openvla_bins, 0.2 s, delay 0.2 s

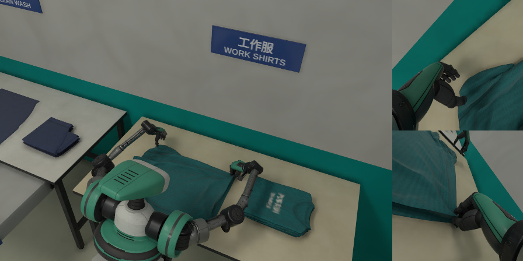R 222 264 2023, -9 62 78, -69 -60 40, 0, tips 14 37 125, 22 52 126, 2 50 127, -13 48 122, -28 49 109. L -228 71 2178, -3 76 65, -42 58 -70, 54, tips 15 -12 125, 21 -81 125, 4 -81 125, -13 -81 121, -27 -84 109. Base. Camera 2336, 2 -76 -65

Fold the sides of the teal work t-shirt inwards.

128 128 128 128 128 128 0 128 128 128 128 128 128 128 128 128 128 128 128 128 128 128 129 135 135 127 128 128 144 128 128 128 128 128 128 128 128 128 128 128 128 128 128 128 128 128 128
